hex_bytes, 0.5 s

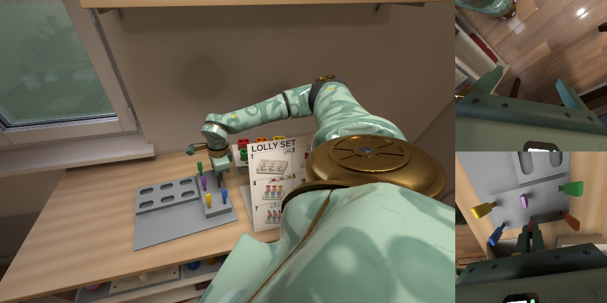R -31 512 421, 0 100 -1, -31 1 95, 7. L -470 617 -275, 0 100 0, -58 0 -81, 110. Base. Head -54 43. Camera 1415, 0 68 73, 100 0 0

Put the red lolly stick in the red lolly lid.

7A88524B77FD80280EFFF800800800800800800000800800800800800
